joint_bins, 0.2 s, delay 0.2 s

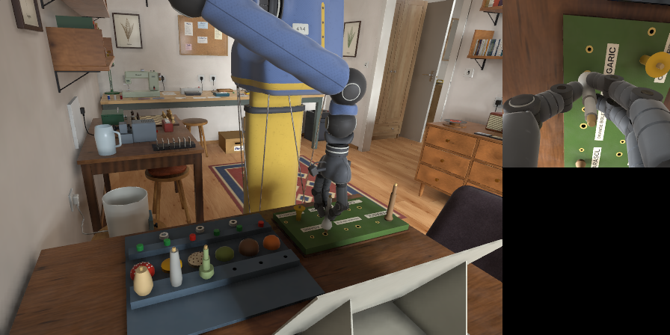R joints 88 38 -119 106 -62 -9 -25, 675 -212 859, -1 1 -100, -100 -1 1, 5, tips 0 -15 177, 15 9 178, -15 16 178. Torso joints 849. Base. Camera 1310 -721 1293, -86 35 -36, 37 93 3

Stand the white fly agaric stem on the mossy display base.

127 128 128 127 129 127 127 0 128 128 128 128 128 128 128 128 128 128 128 128 128
